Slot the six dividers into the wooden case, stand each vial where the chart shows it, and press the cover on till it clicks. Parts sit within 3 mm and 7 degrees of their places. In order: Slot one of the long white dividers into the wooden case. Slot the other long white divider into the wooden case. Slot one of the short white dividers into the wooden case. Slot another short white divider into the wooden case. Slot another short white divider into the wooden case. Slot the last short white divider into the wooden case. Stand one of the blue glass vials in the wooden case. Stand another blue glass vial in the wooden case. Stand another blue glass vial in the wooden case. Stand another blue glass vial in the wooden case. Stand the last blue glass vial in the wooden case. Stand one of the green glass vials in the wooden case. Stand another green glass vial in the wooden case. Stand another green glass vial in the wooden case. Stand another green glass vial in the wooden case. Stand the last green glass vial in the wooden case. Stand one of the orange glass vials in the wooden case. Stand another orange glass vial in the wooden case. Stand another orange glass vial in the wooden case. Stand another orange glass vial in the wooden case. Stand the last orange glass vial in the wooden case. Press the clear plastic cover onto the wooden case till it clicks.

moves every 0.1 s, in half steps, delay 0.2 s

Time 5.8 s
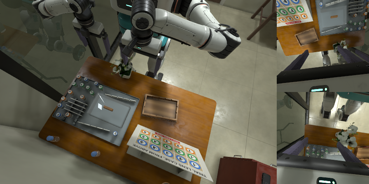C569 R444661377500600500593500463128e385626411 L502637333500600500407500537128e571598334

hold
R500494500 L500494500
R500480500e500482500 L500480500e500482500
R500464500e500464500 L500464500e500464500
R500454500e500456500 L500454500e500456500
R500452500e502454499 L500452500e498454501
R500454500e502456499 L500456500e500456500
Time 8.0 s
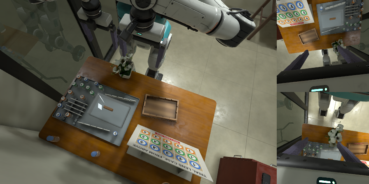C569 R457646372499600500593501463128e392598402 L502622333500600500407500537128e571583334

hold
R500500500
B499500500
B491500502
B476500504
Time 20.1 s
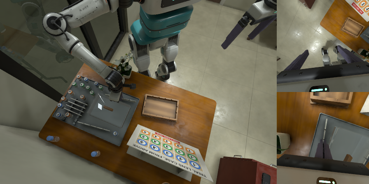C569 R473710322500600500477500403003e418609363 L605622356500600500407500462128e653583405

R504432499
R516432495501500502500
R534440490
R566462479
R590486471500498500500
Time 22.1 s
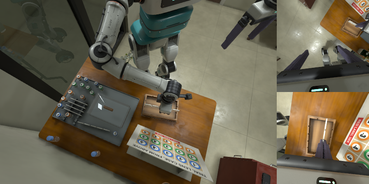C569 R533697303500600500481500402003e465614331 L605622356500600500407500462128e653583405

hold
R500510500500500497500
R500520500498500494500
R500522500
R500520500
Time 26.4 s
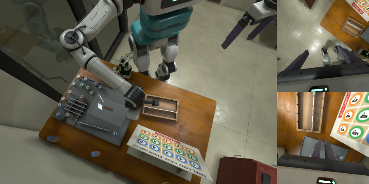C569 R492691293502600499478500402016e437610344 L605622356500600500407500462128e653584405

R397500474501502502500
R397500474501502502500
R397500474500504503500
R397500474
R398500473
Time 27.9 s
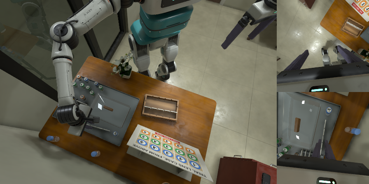C569 R437695279500600500474500403016e428610351 L605622356500600500408500462128e653583405

R503550500
R500554500
R498548501
R500536500
R500518500
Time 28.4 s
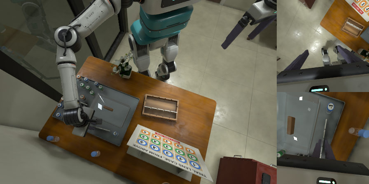C569 R437707279500600500474500403016e430614350 L605622356500600500407500462128e653583405

hold
hold
hold
R500500500498500501484
hold
hold
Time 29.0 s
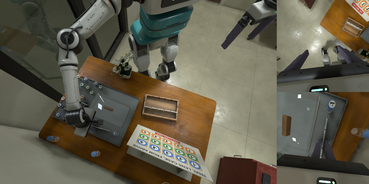C569 R437710279500600500474500403016e431615349 L605622356500600500407500462128e653583405

hold
hold
hold
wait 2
R500480500
R503456500
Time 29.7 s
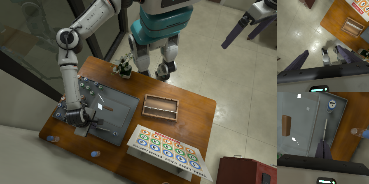C569 R437710279500600499474499403003e431615349 L605622356500600500407500462128e653583405

R512434503
R527424510503498500500
R550430518
R571444525502498499500
R586462529
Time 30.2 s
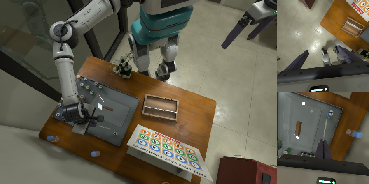C569 R444693281499600500475499403003e427609353 L605622356500600500407500462128e653583405

R593476531502498499500
R595484532e507492492
R594486533502498499500e514494485
R595488534e517498483
R596492533502498499500e522500479
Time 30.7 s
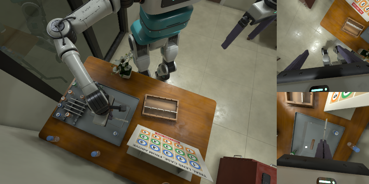C569 R469686290500600500477499403003e428607352 L605622356500600500407500462128e653583405

R595498532e528502474
R595504532500498500500e533502471
R595512532500496500500
R594516533
R594518533500498497500
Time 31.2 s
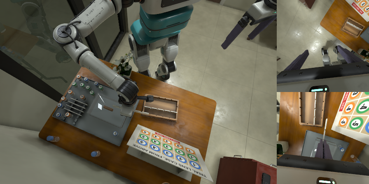C569 R495686299499600500479499402003e436608344 L605622356500600500408500462128e653584405

R593520531
R593526531
R591530530500498500500
R585532527e563512474
R575532527500498497500
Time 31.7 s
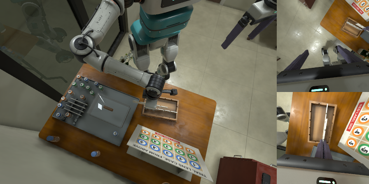C569 R519692307500600500480500402003e448611337 L605622356500600500407500462128e653583405

R556526519
R534520512
R516510505500500500500
R507504502
hold
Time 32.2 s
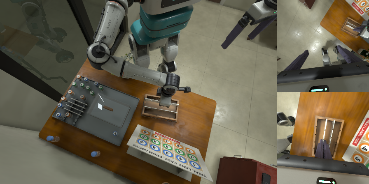C569 R534699313500600500481500402003e463616332 L605622356500600500407500462128e653583405

hold
hold
R500508500
R500518500
R500520500
R500516500497498500500
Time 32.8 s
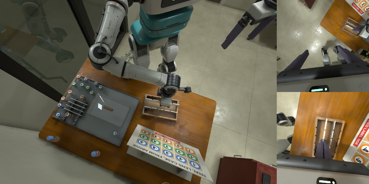C569 R534700313500600500481500402003e463616332 L605622356500600500407500462128e653583405

R500514500
R500512500500500500500
R500508500
hold
hold
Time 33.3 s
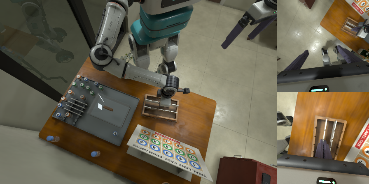C569 R535704313501600499481500402003e464618332 L605622356500600500407500462128e653583405

R498508501
R498516501
R500518500
R500516500
R498510501
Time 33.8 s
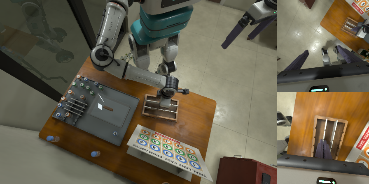C569 R535707313501600499481499402003e464619332 L605622356500600500407500462128e653583405

hold
hold
R498504501502500499514
R500504500502500499509
hold
R500502500499500498500
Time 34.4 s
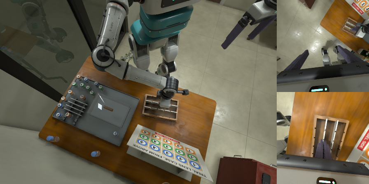C569 R535708313500600500481500402003e465620332 L605622356500600500407500462128e653583405

hold
hold
hold
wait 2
R500478500
R497454500
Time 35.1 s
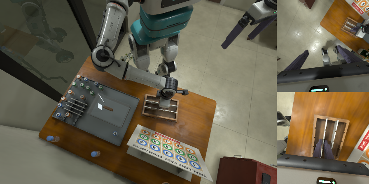C569 R534709313501600500481500402012e465620332 L605622356500600500407500462128e653583405

R492434499
R480424500500502500500
R450432500501504502500
R422450498501504502500
R404474498501504502500
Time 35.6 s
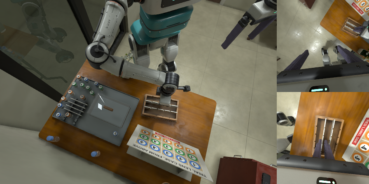C569 R531693313501600499480499402012e457613333 L605622356500600500407500462128e653583405

R400490499500504500500
R397498499500504500500
R396500500501504502500
R396500500503506500500
R396502497
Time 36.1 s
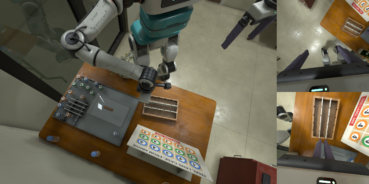C569 R504688312501600499476499403012e434609346 L605622356500600500407500462128e653583405

R396502497501504502500
R397500499500504503500
R397500499501504502500
R396500497500506500500
R394500498500506500500
